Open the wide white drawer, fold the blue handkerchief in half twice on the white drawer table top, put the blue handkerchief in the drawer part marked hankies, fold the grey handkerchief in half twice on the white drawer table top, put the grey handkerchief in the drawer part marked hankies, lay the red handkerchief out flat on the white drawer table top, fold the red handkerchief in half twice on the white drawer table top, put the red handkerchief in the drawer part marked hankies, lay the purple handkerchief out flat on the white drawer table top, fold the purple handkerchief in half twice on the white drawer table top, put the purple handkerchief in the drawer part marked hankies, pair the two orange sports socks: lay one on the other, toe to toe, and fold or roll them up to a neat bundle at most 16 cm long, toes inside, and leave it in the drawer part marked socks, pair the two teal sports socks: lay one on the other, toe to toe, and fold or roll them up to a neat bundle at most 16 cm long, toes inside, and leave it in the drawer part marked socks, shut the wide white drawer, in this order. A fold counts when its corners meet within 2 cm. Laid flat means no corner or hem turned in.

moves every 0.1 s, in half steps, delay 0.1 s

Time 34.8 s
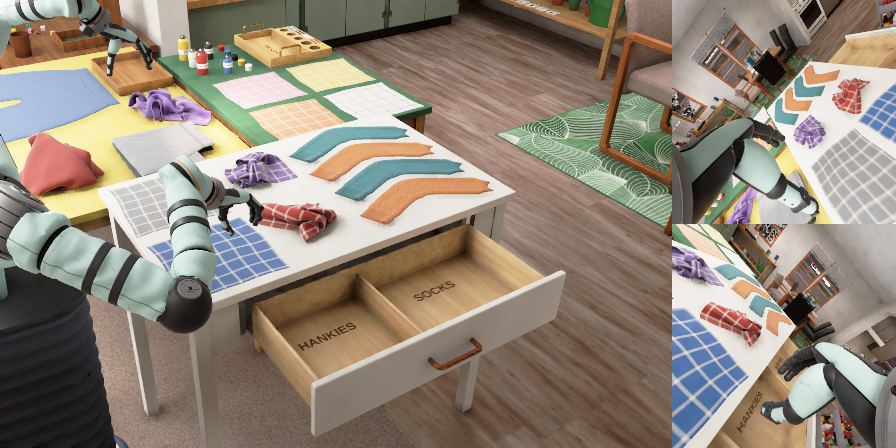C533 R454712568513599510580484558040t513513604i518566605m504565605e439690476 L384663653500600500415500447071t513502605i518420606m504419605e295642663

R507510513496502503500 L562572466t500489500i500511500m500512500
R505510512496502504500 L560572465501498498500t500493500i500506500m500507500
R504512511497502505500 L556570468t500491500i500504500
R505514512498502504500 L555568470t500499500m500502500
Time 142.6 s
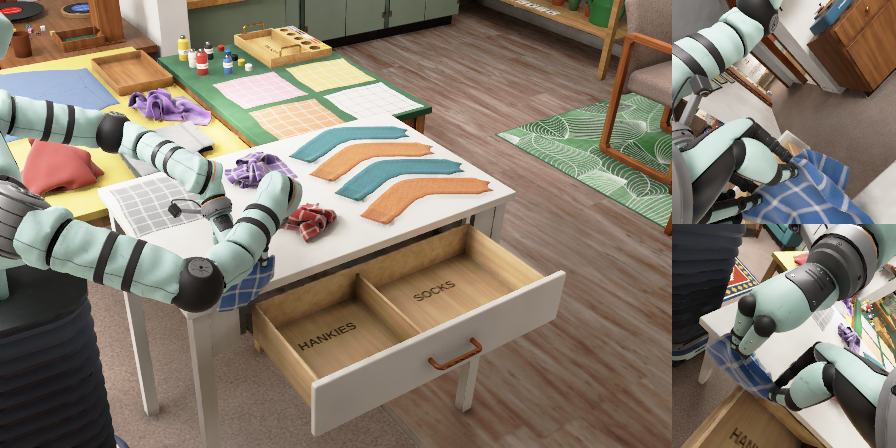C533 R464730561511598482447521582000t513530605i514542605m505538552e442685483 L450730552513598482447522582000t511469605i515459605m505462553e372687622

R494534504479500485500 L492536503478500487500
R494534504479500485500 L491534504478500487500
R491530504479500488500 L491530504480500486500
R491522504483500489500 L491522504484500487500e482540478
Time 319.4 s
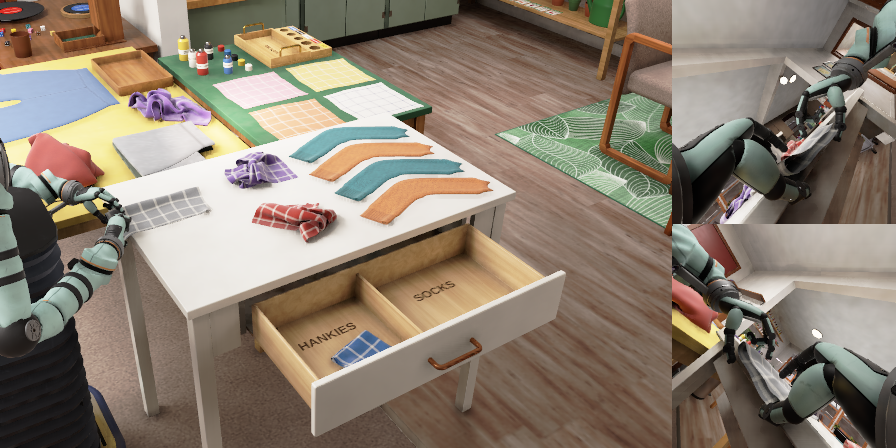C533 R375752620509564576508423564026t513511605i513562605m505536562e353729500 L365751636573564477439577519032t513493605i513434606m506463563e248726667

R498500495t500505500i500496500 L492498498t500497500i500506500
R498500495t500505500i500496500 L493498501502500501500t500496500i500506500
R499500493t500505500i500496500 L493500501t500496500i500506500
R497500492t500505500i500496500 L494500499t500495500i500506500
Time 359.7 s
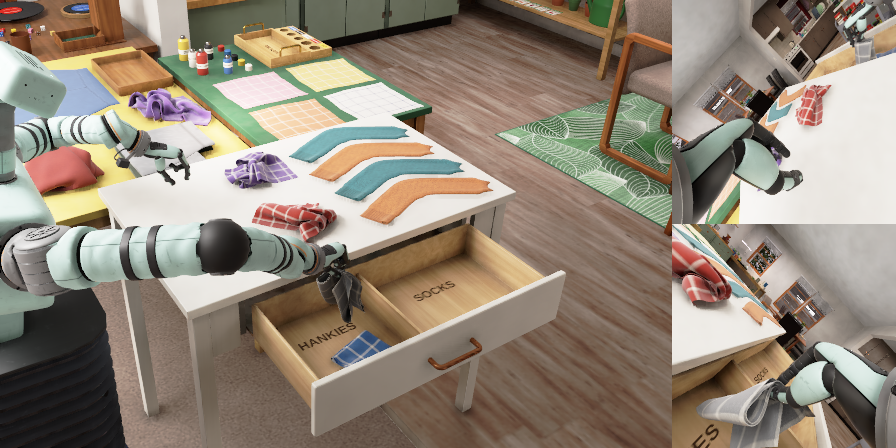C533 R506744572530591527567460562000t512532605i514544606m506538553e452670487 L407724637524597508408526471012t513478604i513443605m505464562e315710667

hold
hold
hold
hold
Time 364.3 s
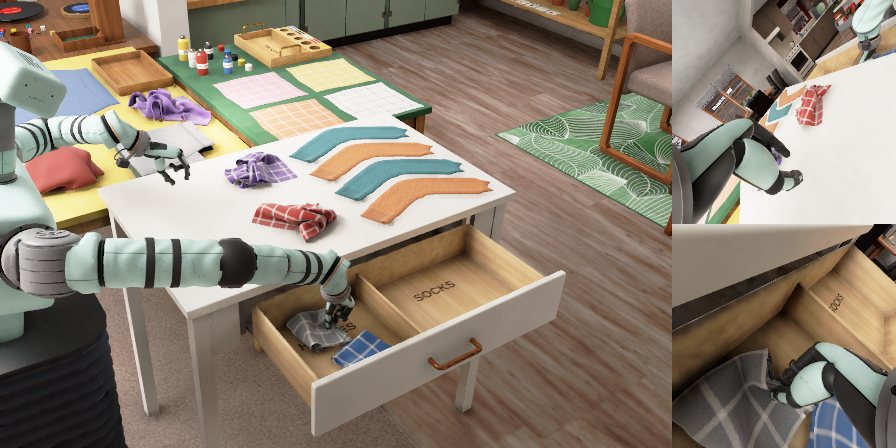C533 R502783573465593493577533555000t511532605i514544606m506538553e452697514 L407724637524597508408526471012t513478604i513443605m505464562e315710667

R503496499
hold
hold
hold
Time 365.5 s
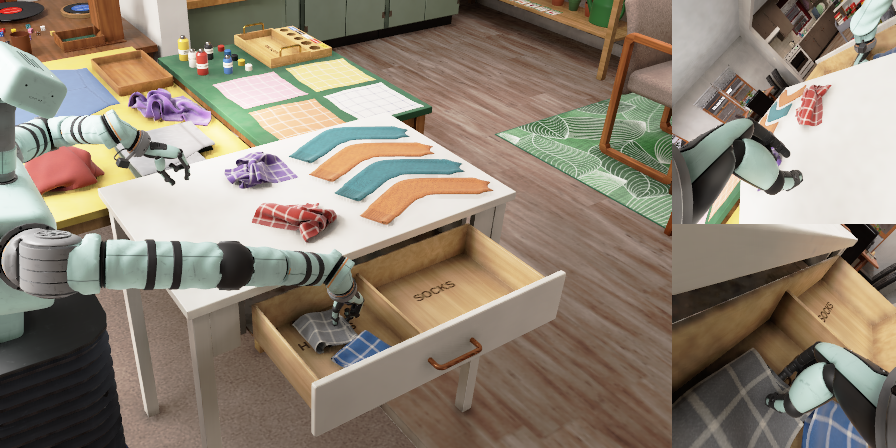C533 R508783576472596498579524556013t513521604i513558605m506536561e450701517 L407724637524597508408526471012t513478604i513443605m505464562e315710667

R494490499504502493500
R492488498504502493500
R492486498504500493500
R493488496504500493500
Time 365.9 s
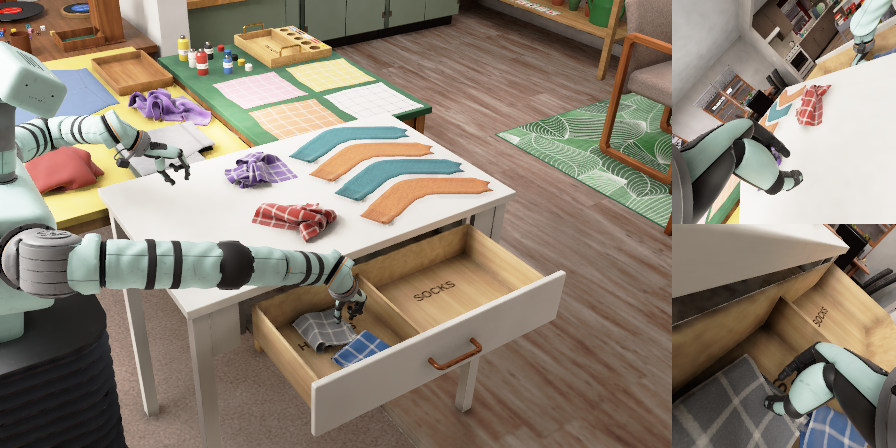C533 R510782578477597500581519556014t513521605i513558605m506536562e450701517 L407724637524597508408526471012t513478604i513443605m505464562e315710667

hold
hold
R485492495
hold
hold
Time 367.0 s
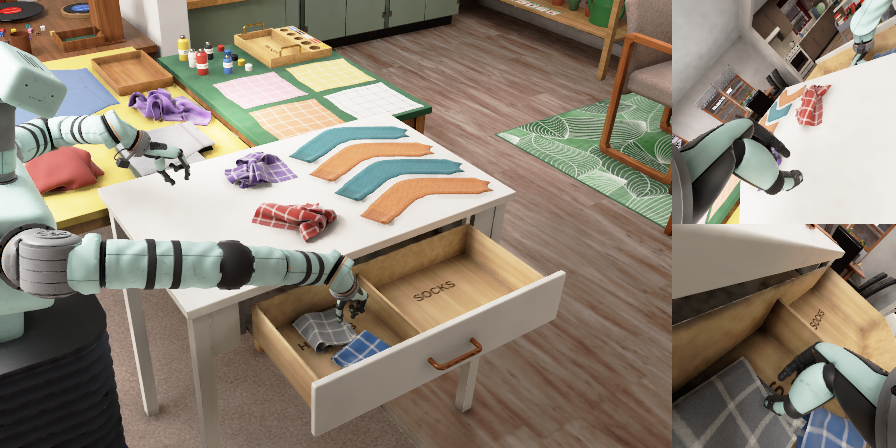C533 R511781578478598502581517556014t513521605i513558605m506536562e450700517 L407724637524597508408526471012t513478604i513443605m505464562e315710667

R487476494504502493500
R491460496507502490500e498482508
R493452496507502490500e499480511 L497498496
R490456497505502489500e498490508
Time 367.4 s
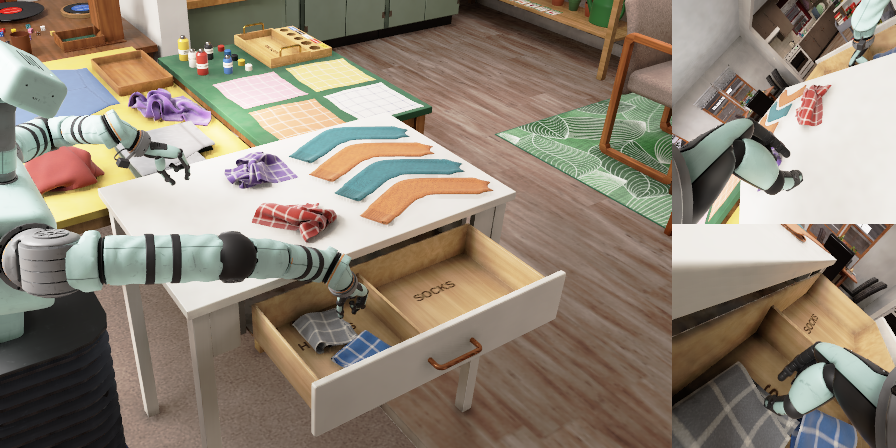C533 R512777578482598505582512555014t513521605i513558605m506536562e452694515 L407724637524597508408526471012t513478604i513443605m505464562e315710667

R490474497
R490486497
hold
hold
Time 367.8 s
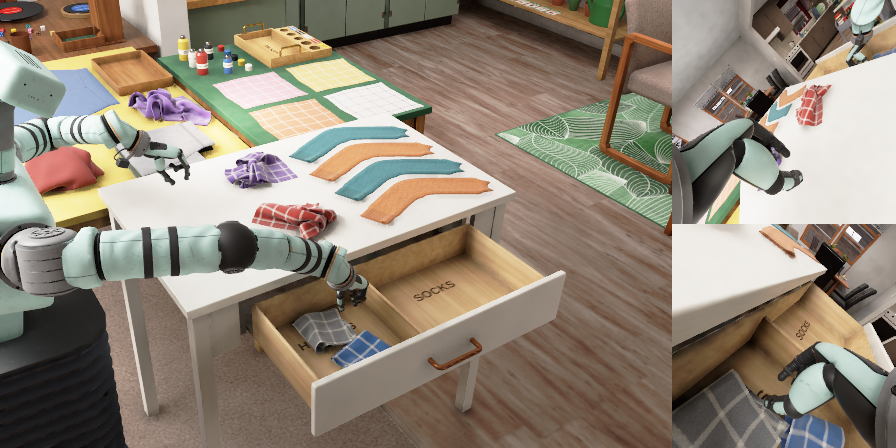C533 R512772578486599507583508555014t513521605i513558605m506536562e452688514 L407724637524597508408526471012t513478604i513443605m505464562e315710667

R489496499501500498500
hold
R488496496
hold
Re496548509
Re496558498
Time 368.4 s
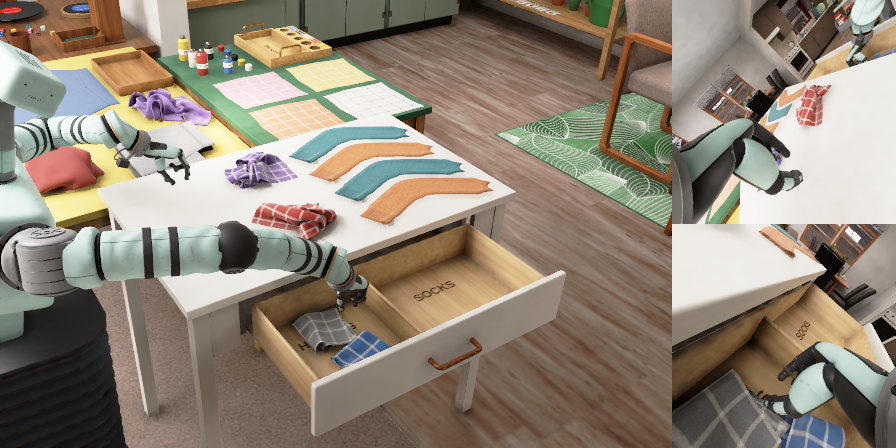C533 R512773578486599508583508555014t513521605i513558605m506536562e453688514 L407724637524597508408526471012t513478604i513443605m505464562e315710667

Re496564496
Re493566501
Re490566506
Re488566510
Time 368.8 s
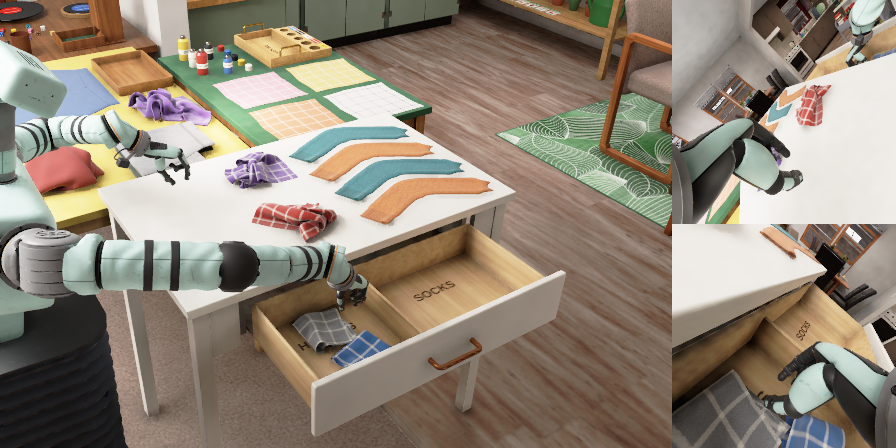C533 R512773578486599507583508555014t513521605i513558605m506536562e453694508 L407724637524597508408526471012t513478604i513443605m505464562e315710667

R489498495e486566515
Re482562522
Re482558527
R489498486501502494500
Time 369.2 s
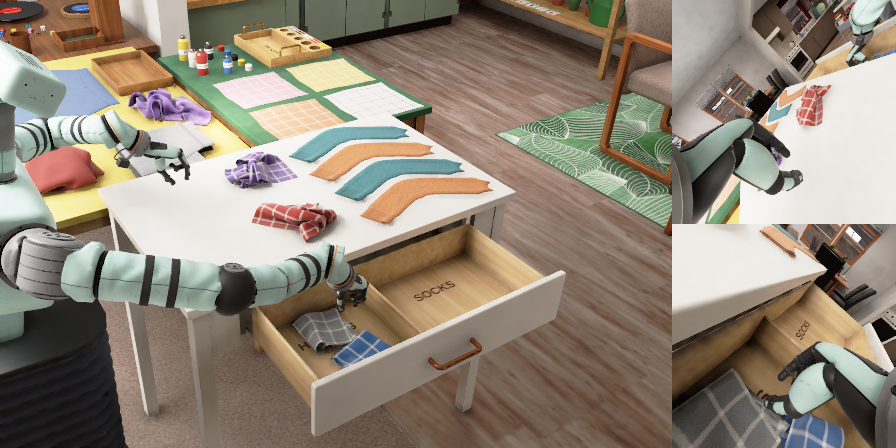C533 R512773578486599507583508555014t513521605i513558605m506536562e452704504 L407724637524597508408526471012t513478604i513443605m505464562e315710667

R487502471499502484500e494526490
R487502464499500479500e496518482
R486506462499500479500
R486506462498502481500
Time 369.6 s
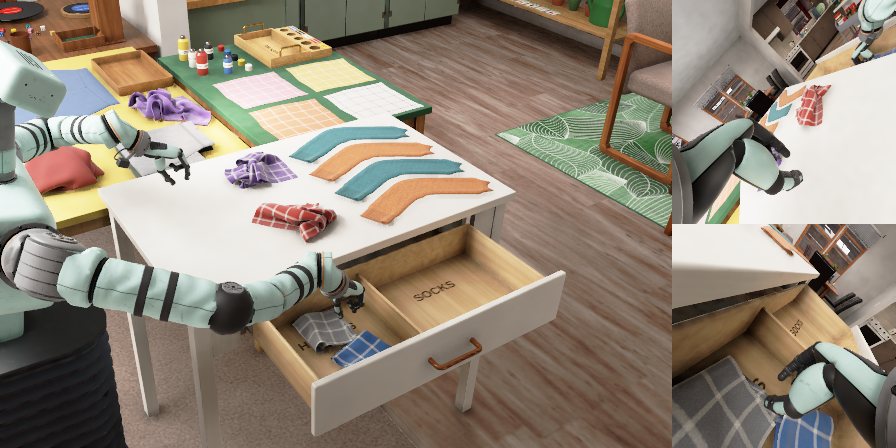C533 R511774572498600506584499554014t513521605i513558605m506536562e452708495 L407724637524597508408526471012t513478604i513443605m505464562e315710667

R486508462498502481500
R489506472500500487500
hold
hold
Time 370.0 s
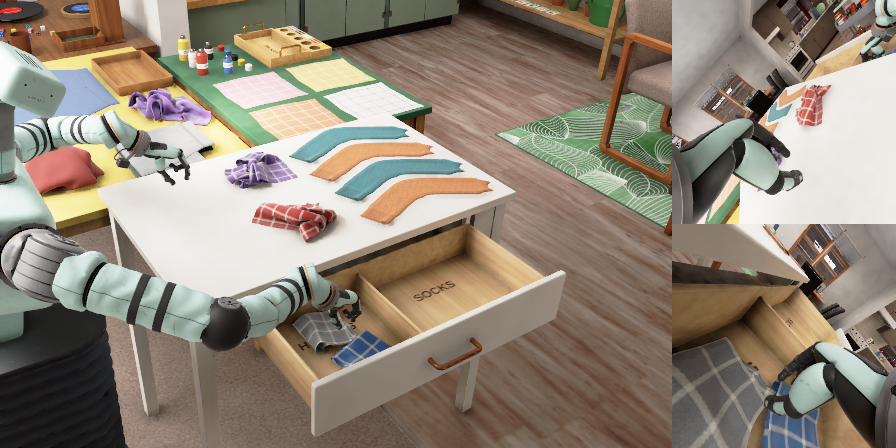C533 R510775566509599506584489554014t513521605i513558605m506536562e451709486 L407724637524597508408526471012t513478604i513443605m505464562e315710667

hold
hold
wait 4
R496500500
hold
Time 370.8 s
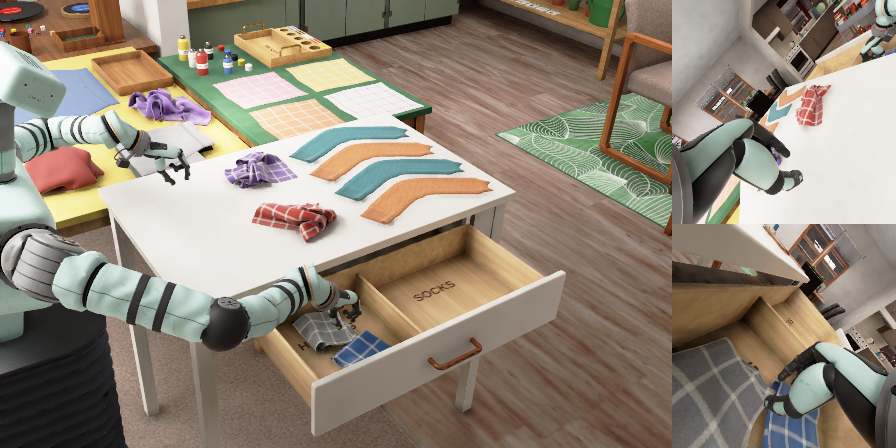C533 R510775566509599506584489554014t513521605i513558605m506536562e451709486 L407724637524597508408526471012t513478604i513443605m505464562e315710667

hold
R489498495498500504500
R482494491496500504500
R479492489494500508500
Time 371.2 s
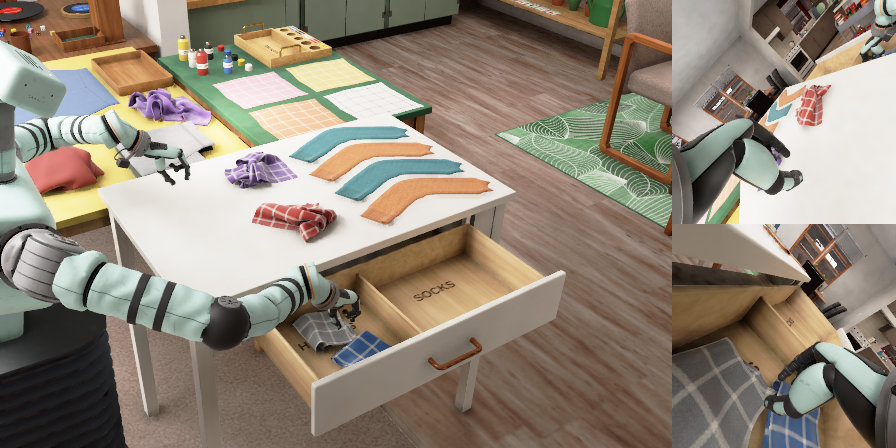C533 R510774566508600505584491554014t513521605i513558605m506536562e451709486 L408724637524597508408526471012t513478604i513443605m505464562e315710667

R475492488492500512500
R473492487492500512500
R475494488492500512500
R475496488494500513500
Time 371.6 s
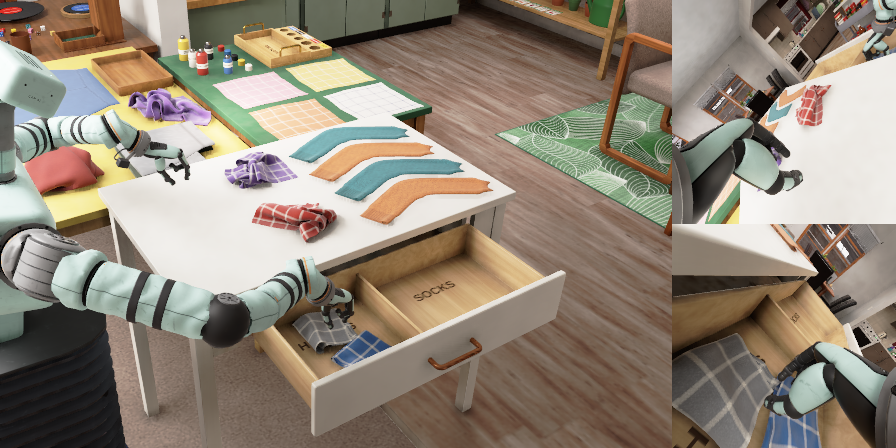C533 R505773563500600500584500554014t513521605i513558605m506536562e452706485 L407724637524597508408526471012t513478604i513443605m505464562e315710667

R473496487494500513500
R476496486492500512500
R476498486492500512500
R475500488492500512500
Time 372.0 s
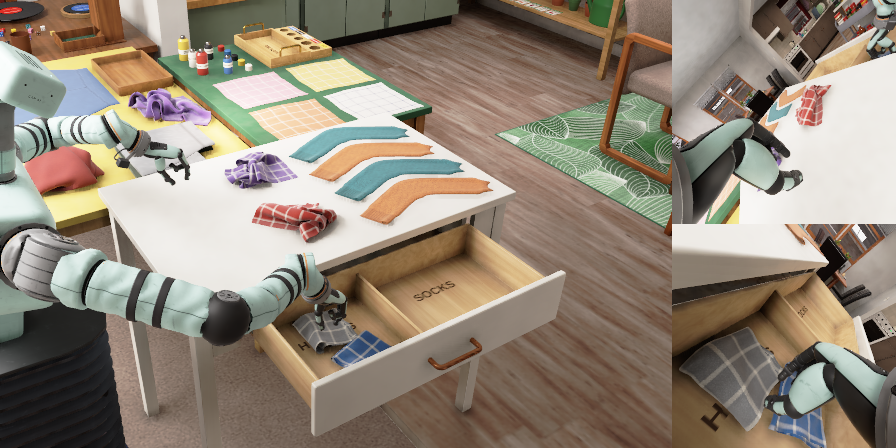C533 R500772561491599494584511554014t513521605i513558605m506536562e452703483 L407724637524597508408526471012t513478604i513443605m505464562e315710667

R477500488492500512500
R478500487493500510500
R475502483
R473506482498500504500
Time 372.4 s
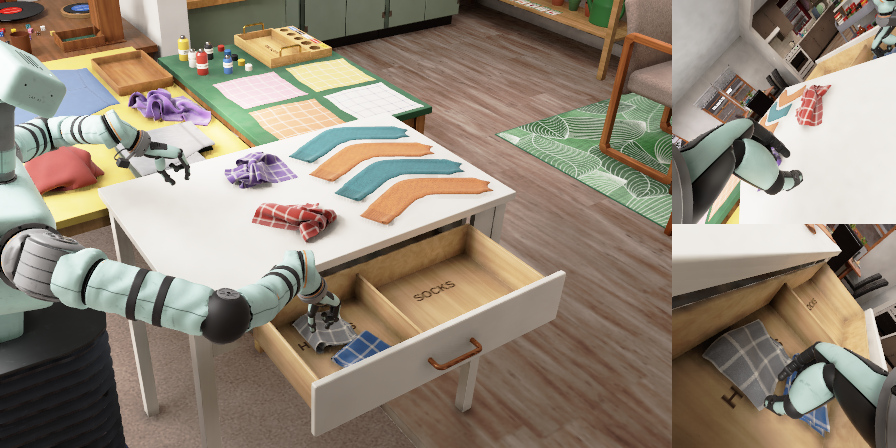C533 R495772558484598489582519553014t513521605i513558605m506536562e452702483 L408724637524597508408526471012t513478604i513443605m505464562e315710667

R473510482499500502500e502506510
R478512487
R486514493
R495518497
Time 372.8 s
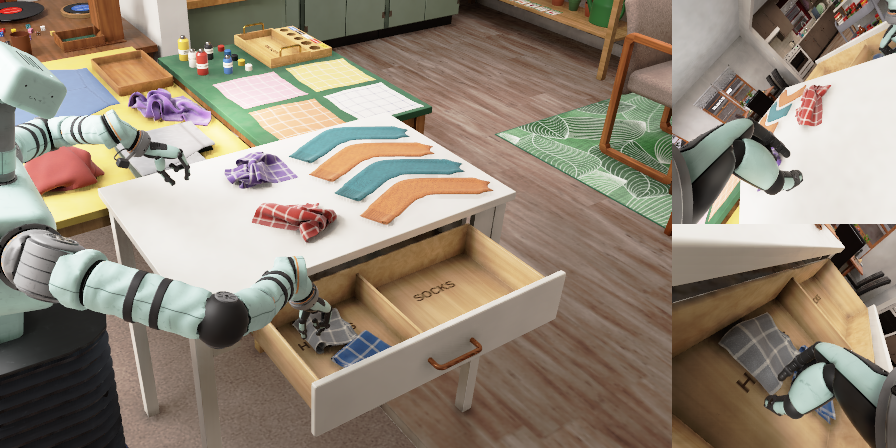C533 R491775555483598489582520553014t513521605i513558605m506536562e452701479 L407724637524597508408526471012t513478604i513443605m505464562e315711667

R500522500
R504524502
R507524504
R508520506
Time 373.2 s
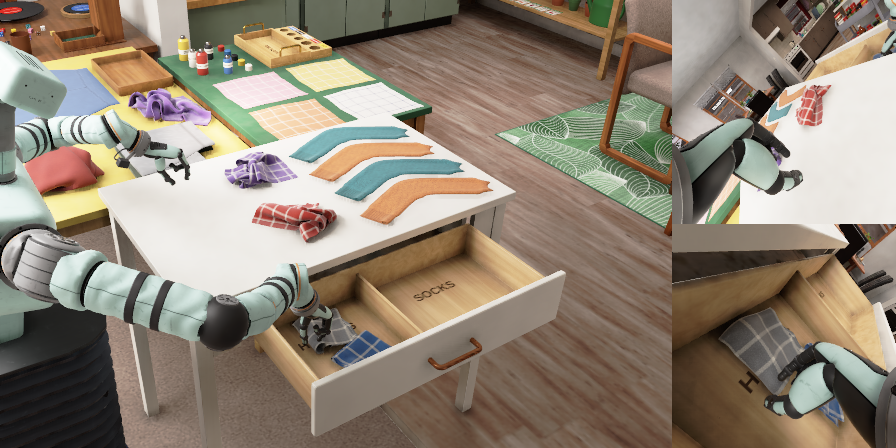C533 R492779556483598489582521553014t513521605i513558605m506536562e452704481 L407724637524597508408526471012t513478604i513443605m505464562e315710667

R508518506
R506514505
R503508504
R500502500
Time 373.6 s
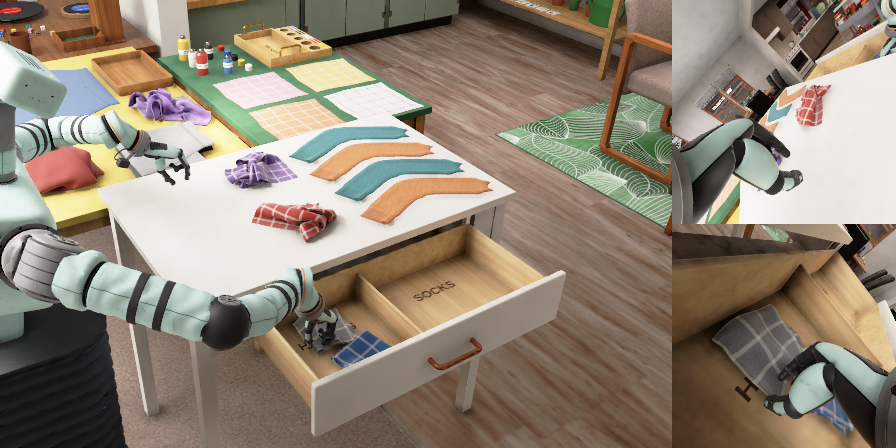C533 R494783557483598489582521553014t513521605i513558605m506536562e451707484 L408724637524597508408526471012t513478604i513443605m505464562e315710667

R498500499
hold
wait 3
R495492497501500498500
R495484497502500496500
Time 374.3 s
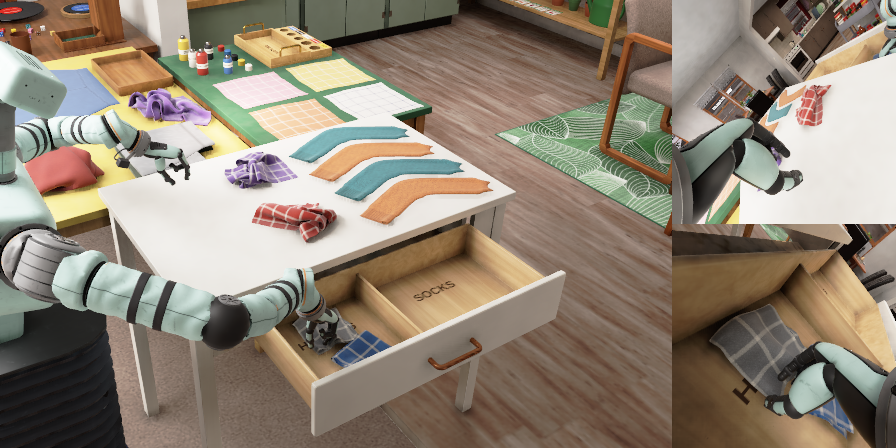C533 R495783558483598489582521553014t513521605i513558605m506536562e451707485 L407724637524597508408526471012t513478604i513443605m505464562e315710667

R496478498503500495500
R496474498504500496500
R496478498504500496500
R496486498503500495500
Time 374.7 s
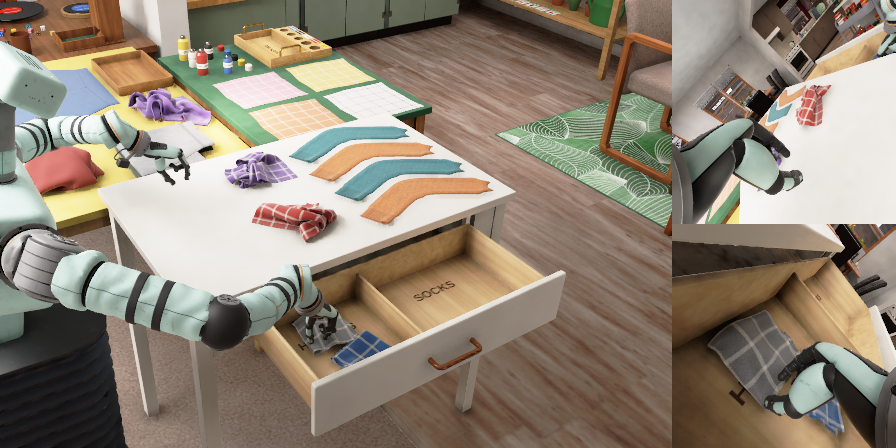C533 R495779558486599491583517554014t513521605i513558605m506536562e452705482 L407724637524597508408526471012t513478604i513443605m505464562e315710667

R504494502504500493500
R509498504506500492500
R513500506507500490500
R512502508507500490500
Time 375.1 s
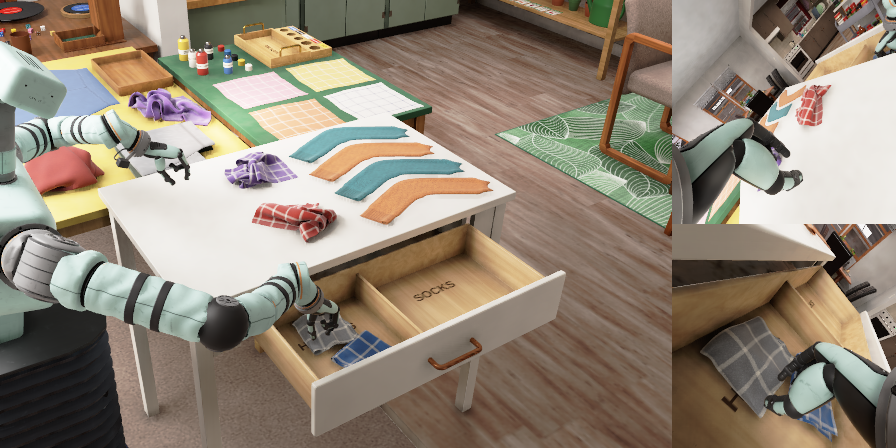C533 R497777559491599494583511554014t513521605i513558605m506536562e451705481 L407724637524597508408526471012t513478604i513443605m505464562e315710667

R510510507507500490500
R507518504505500489500
R504520504504500493500
R504518504
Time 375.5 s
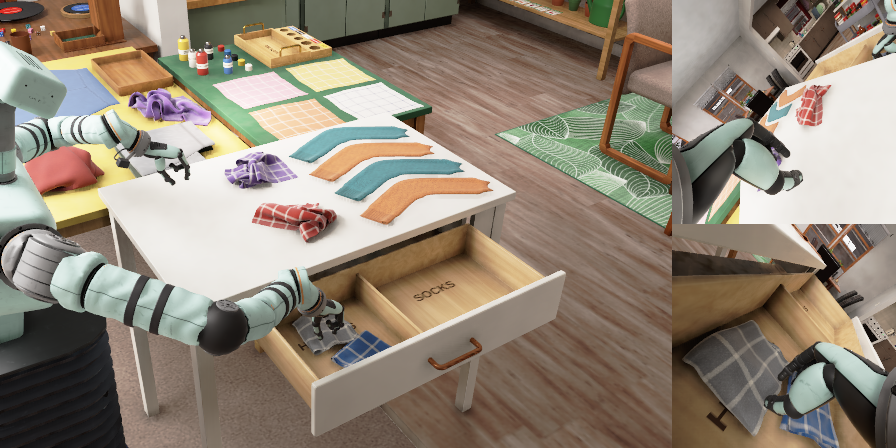C533 R500779561499600499584502554014t513521605i513558605m506536562e451708482 L407724637524597508408526471012t513478604i513443605m505464562e315710667

R507516504501500498500
R506516505
R504512504
R501508503
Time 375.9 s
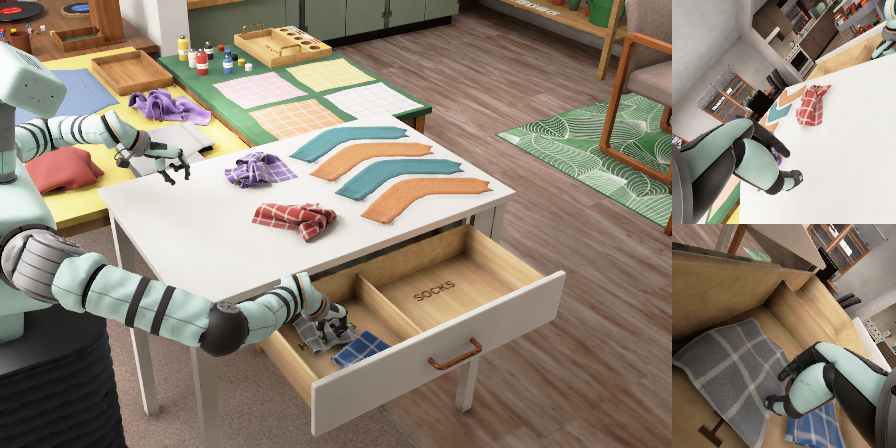C533 R503783562500600500584500555014t513521605i513558605m506536562e450711485 L407724637524597508408526471012t513478604i513443605m505464562e315710667

hold
hold
hold
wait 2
R495490497
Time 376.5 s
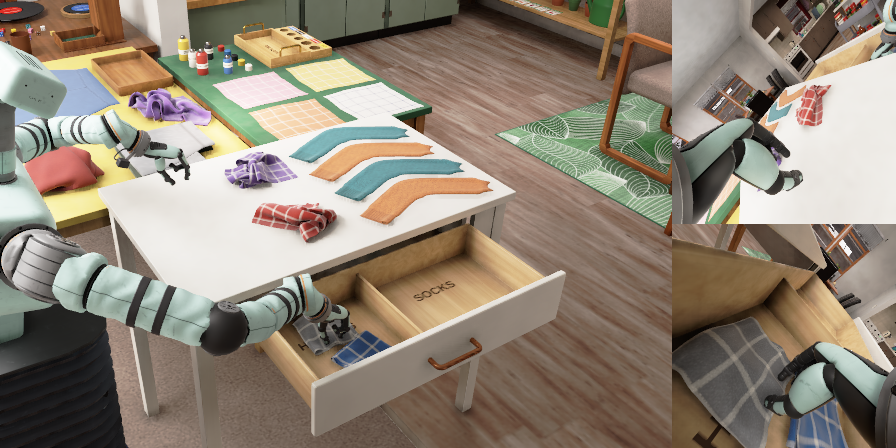C533 R503784563500600500584500555014t513521605i513558605m506536562e450711486 L407724637524597508408526471012t513478604i513443605m505464562e315710667

R495478497
R496468500
R496462500
R496460503501500498500
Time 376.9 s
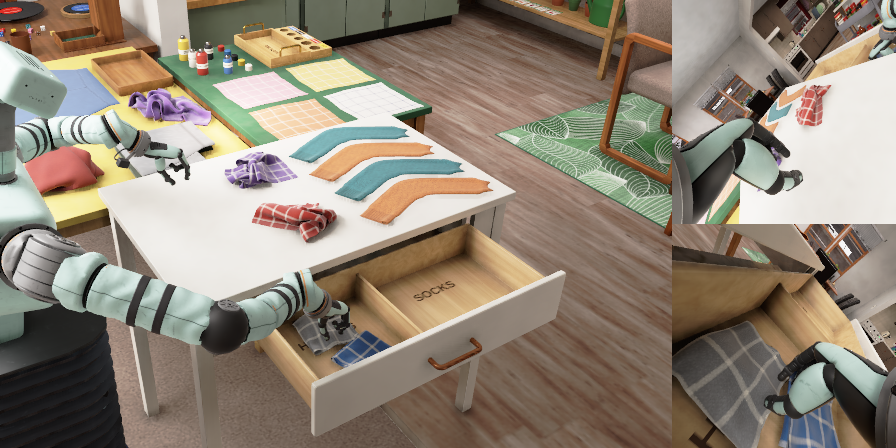C533 R503779563500600500584500555014t513521605i513558605m506536562e451708484 L407724637524597508408526471012t513478604i513443605m505464562e315710667

R497462505502500496500
R497466510504498497500
R498466517504498497500e505492534
R502466523503498495500
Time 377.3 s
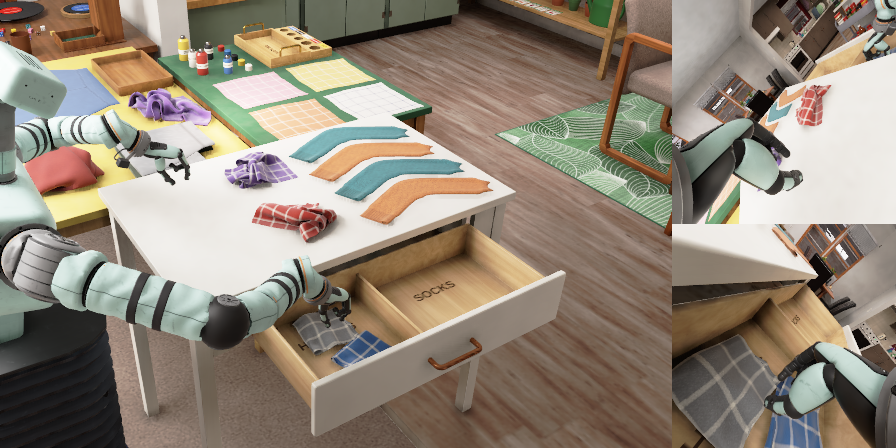C533 R504772565502600501583497555014t513521605i513558605m506536562e452706484 L407724637524597508408526471012t513478604i513443605m505464562e315710667

R500468527503498495500
R499478524502498496500
R498486517501498498500
R496492507
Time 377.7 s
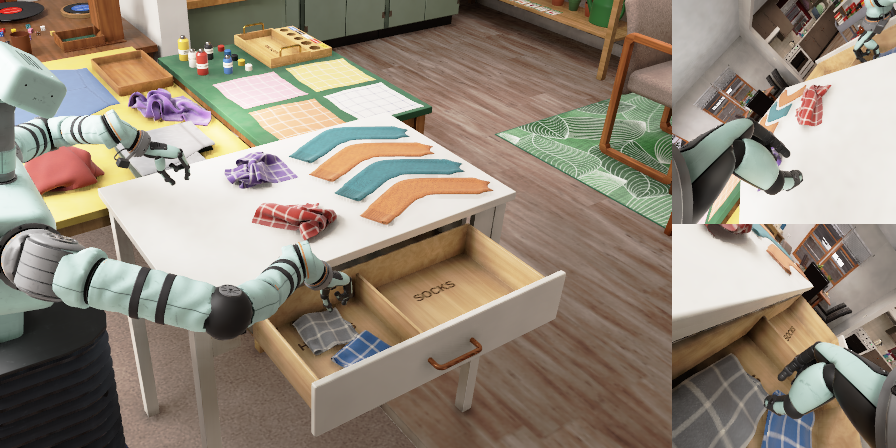C533 R505765570505600503583494556014t513521605i513558605m506536562e453703487 L407724637524597508408526471012t513478604i513443605m505464562e315710667

hold
hold
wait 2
R496498498
R496490498501500498500e494514526 L499502497e510508494
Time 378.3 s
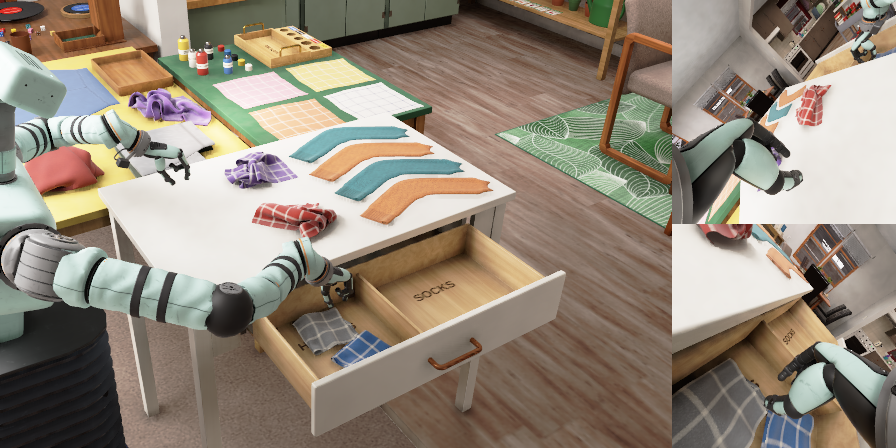C533 R505764572506600503582493557014t513521605i513558605m506536562e453703488 L407724637524597508408526471012t513478604i513443605m505464562e315710667

R495482497e489514526 Le507506490
R493476496e488506528 Le503504486
R493472496e487500531 L495502497e502502483
R495468497e483494534 Le499498479
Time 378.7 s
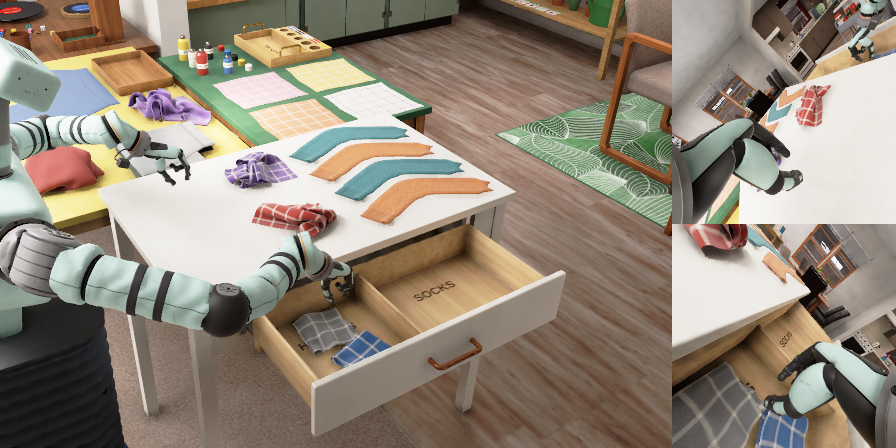C533 R505759572506600504582493557014t513521605i513558605m506536562e451702487 L408724637524597508408526471012t513478604i513443605m505464562e314709666

R496466498e482490536 Le499494479
R495464497e482486536 Le500492478
R493462496e481484538 Le500492478
R495462497e480480539 Le500488478
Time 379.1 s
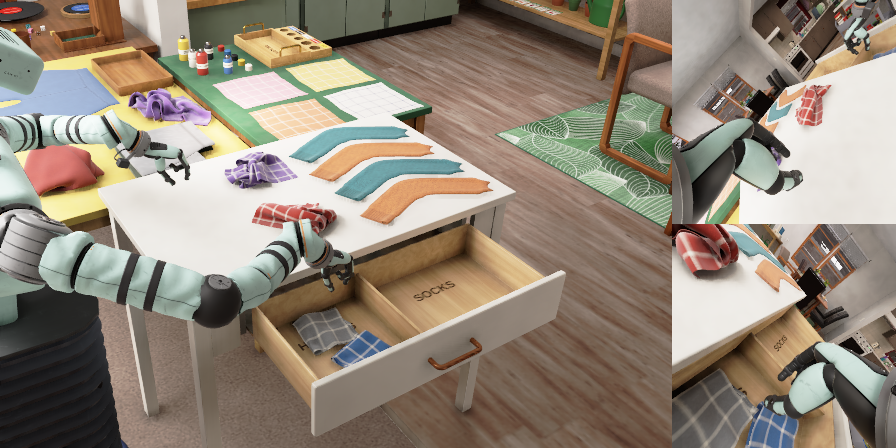C533 R505750572506600504582493557014t513521605i513558605m506536562e447697489 L408724637524597508408526471012t513478604i513443605m505464562e309706661

R495464497e481478542 L497500496e502486479
R495464497e481478542 Le504484479
R495470497e481482542 Le504484482
R494476499e484486541 Le507486486
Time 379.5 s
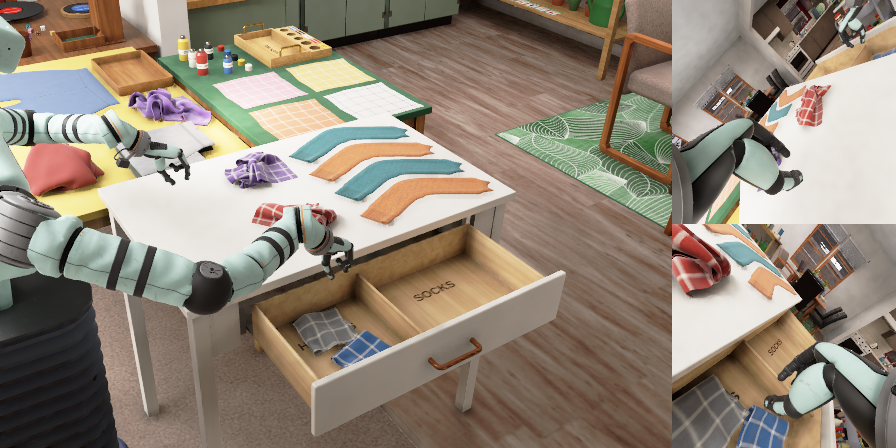C533 R505743572506600504582493557014t513521605i513558605m506536562e444693490 L407724637524597508408526471012t513478604i513443605m505464562e307703658

R495480497e487492540 L498500499e510490489
R495484497e488498538 Le513494491
Re489502539 L496498498
R493498496502500501500
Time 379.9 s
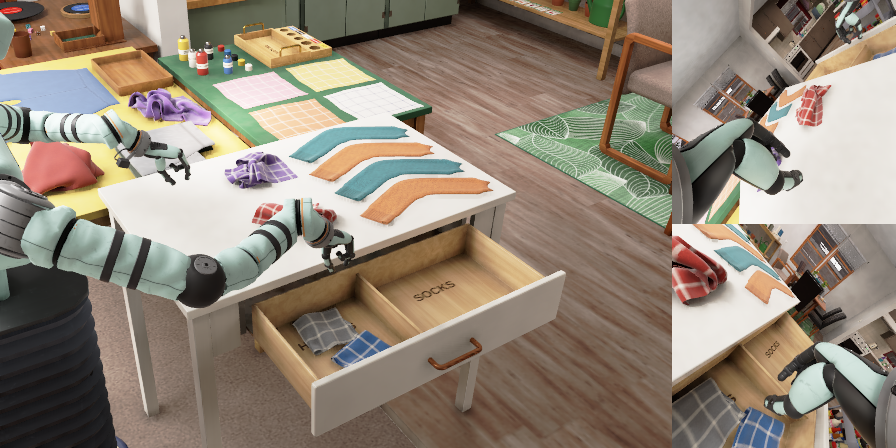C533 R505739572506600504582493557014t513521605i513558605m506536562e441691492 L408724637524597508408526471012t513478604i513443605m505464562e305699655

hold
R495498497500500500500
hold
hold
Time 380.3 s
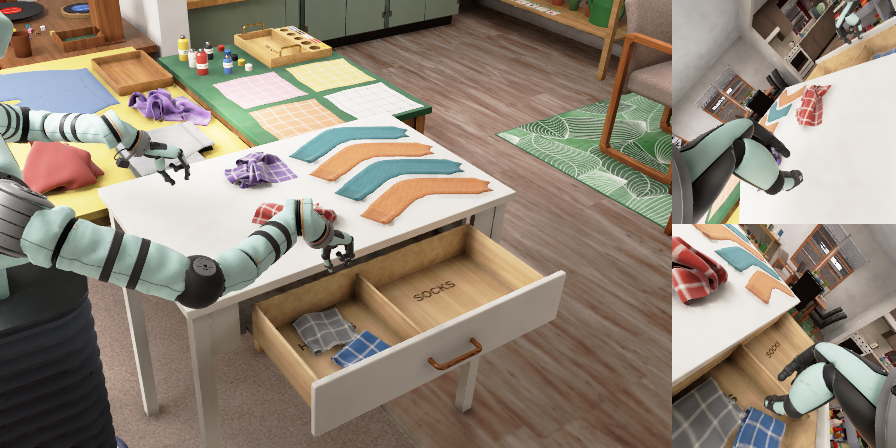C533 R505739572506600504582493557014t513521605i513558605m506536562e441691492 L407724637524597508408526471012t513478604i513443605m505464562e305699655

R489490495501496498500 L525504495501504494500i500501500
R486486493504494497500 L555512492502510487500t500496500i500505499m500500499
R481484488504492496500 L580518488503514481500t500499500i500501500m500499500
R477480488505488494500 L594522486504518475500t500497499i500504499
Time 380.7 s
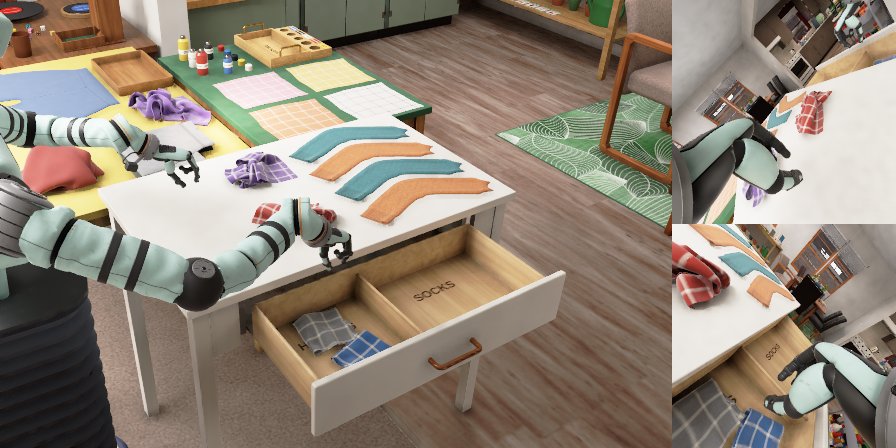C533 R504737571507600506580491559014t513521605i513558605m506536562e441691490 L416726636530595508408531475009t513476604i513445605m505464562e309702654

R473478487505486494500 L596524487504520473500t500501500i500499500m500500501
R469480487504486496500 L589524488504520473500
R466480488505486494500 L577522489503520472500t500502501
R466480488505486494500 L567524491503520472500
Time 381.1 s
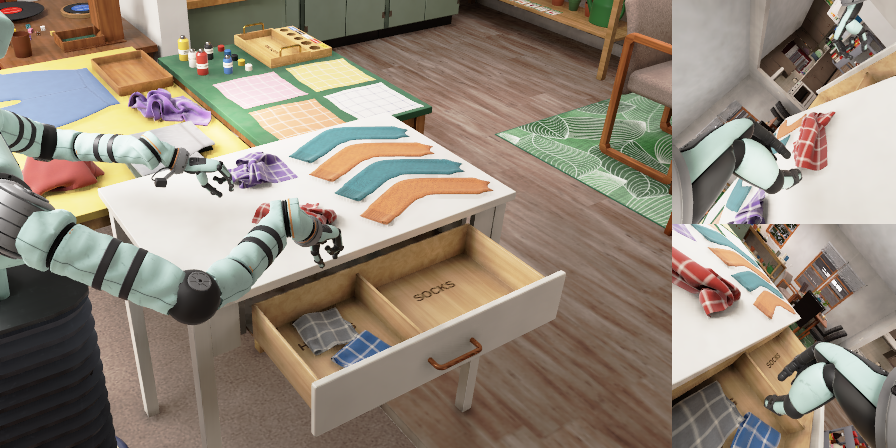C533 R499733569511599510573485567014t513521605i513558605m506536562e440691482 L437731634548588504413548489009t513476604i513445605m505464563e320707648

R465480485504488496500 L556524495503520472500
R462480486506486496500 L545524495504520475500
R457480488510480494500 L536524495502512483500
R453480488511474492500 L530524495
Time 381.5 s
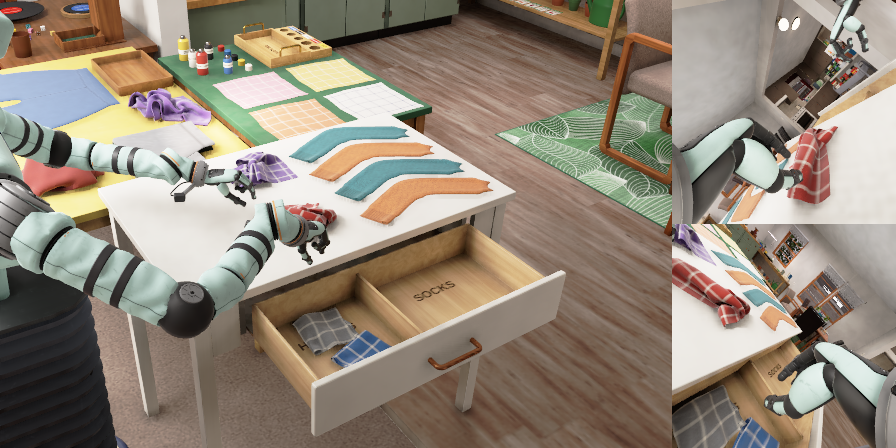C533 R492728567515598516564478573014t513521605i513558605m506536562e439691473 L450736633563578498423563503010t513477605i513445605m505464563e328710644

R448482488513472493500 L523524494
R445482490512470495500 L519522494
R445484493512470495500 L514520494
R449488495512472495500 L512520495
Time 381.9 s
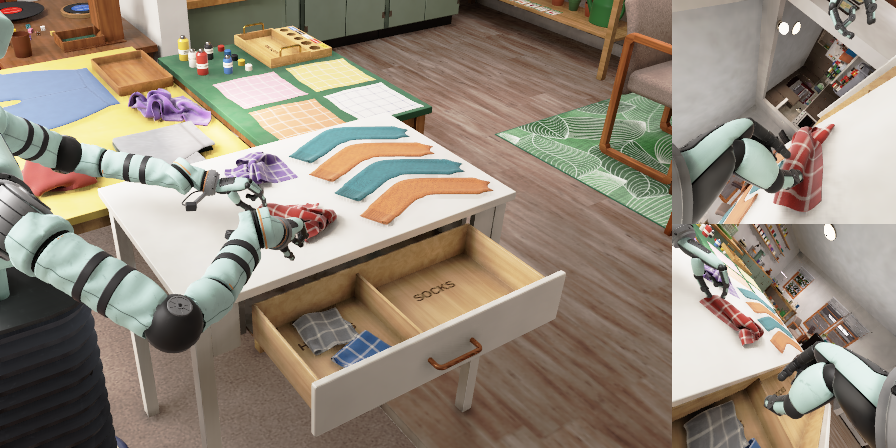C533 R481724565516595528546468583014t513521605i513558605m506536562e436689463 L456741633564576498424564503010t513477605i513445605m505464563e335711640

R455490496512476495500 L509518496
R460492496511480496500 L507514495
R463492497510484498500 L505512494
R465494498507486499500 L504510493
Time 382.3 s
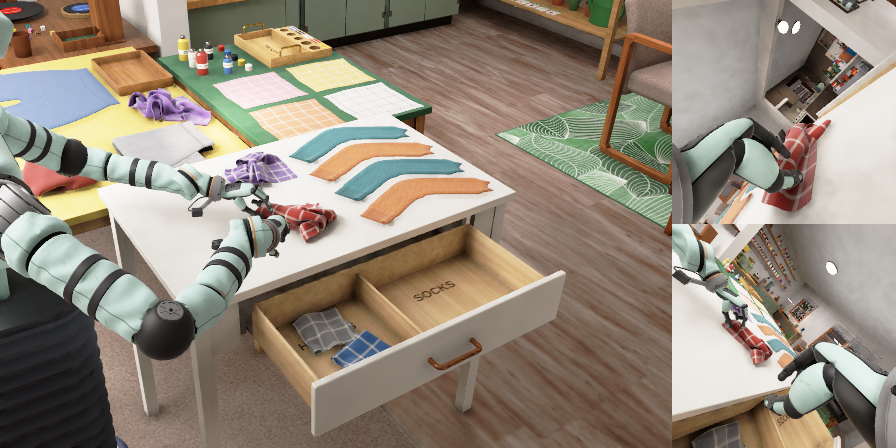C533 R472722564514591538530459586014t513521605i513558605m506536562e434687456 L459745633564576498424565503010t513477605i513445605m505464563e339711637

R470496498507486499500 L503510495
R473494500507486499500 L500508496
R479496501507490499500e507506517 L497506496
R484498501505494498500e506512519
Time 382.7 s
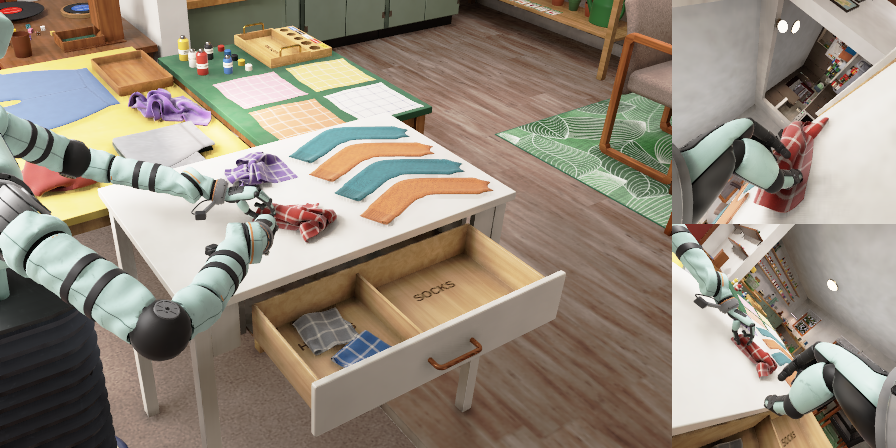C533 R468720564511589544520454587014t513521605i513558605m506536562e434684454 L461747632564576498424565503010t513477605i513445605m505464563e341711635

Re509510522
R493500501500498500500
R493500501
Lt500502500
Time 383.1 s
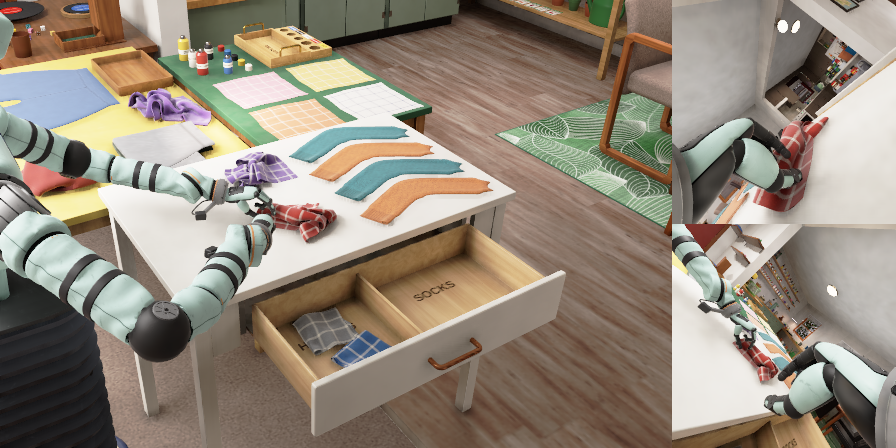C533 R467720565510588546518453586014t513521605i513558605m506536562e433685453 L461747633564576498424564503009t513476604i513445605m505464563e341711635

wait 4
R492500503 L496502496
L495502497t500503500
Lt500503501
hold
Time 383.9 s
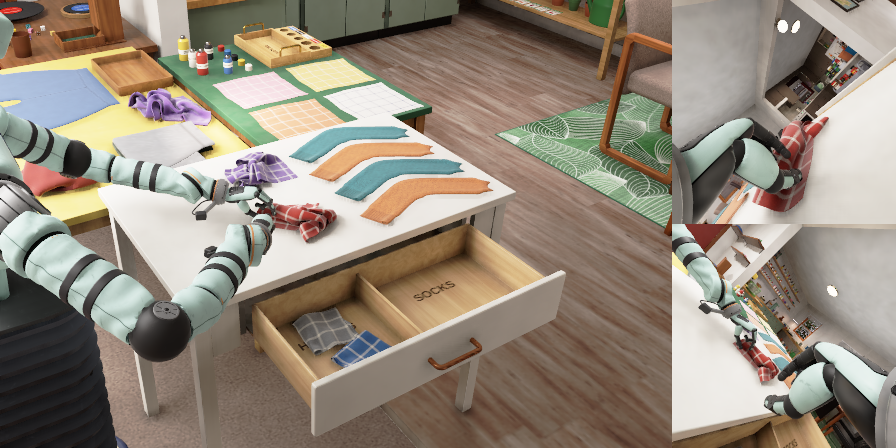C533 R466720565510588546518453586014t513521605i513558605m506536562e433685453 L461747633564576498424564503010t513476604i513445605m505464563e341711635

Lt500499500i500502500m500500499
L494504495t500494499i501506499m500500498
L494506495t500493498i501507498m500500497
L496506496t500496499i500504499m500500497
Lt499505501i499495501m500500502
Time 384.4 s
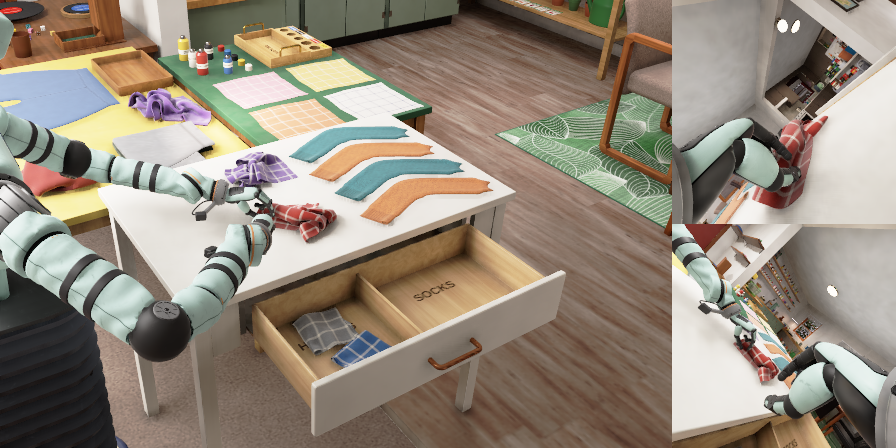C533 R466720565510588546518453586014t513521605i513558605m506536562e433685453 L461748633564577498423564503003t513472603i514450604m505464561e341711635

Lm500500502
hold
Lt500506501m500500501
Lt500507501
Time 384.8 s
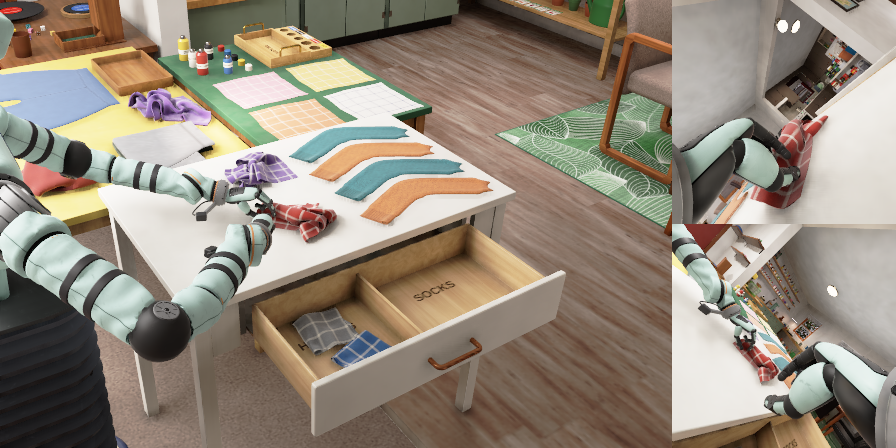C533 R466720565510588546518453586014t513521605i513558605m506536562e433685453 L461748633564576498424565503006t513473603i513445605m505464562e342711635

Lt500508501
L494504495
L494506495t500508502
Lt500509502
Lt500510502
Lt500511502
hold
Lt500512502
Lt500513502
L487506496
L475506496t500514502
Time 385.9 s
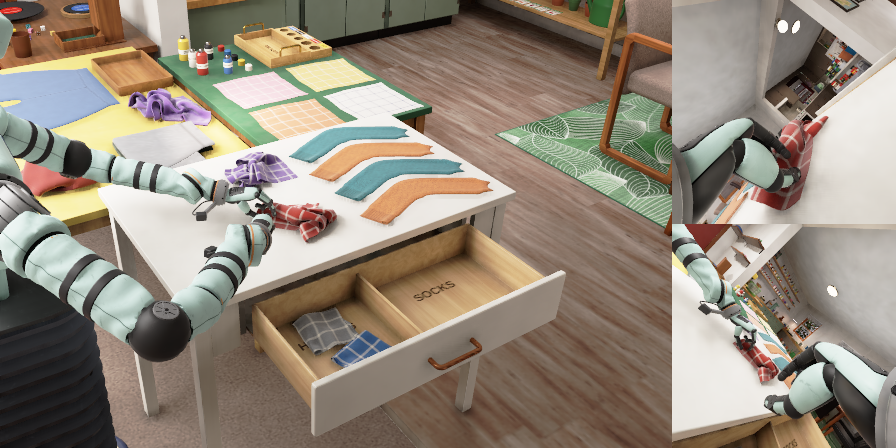C533 R466720565510588546518453586014t513521605i513558605m506536562e433685453 L461747633565576498424565503007t513474604i513445605m505464563e341711635

L462506496
L451508496t500514502
L446508496t499514502
L446510496
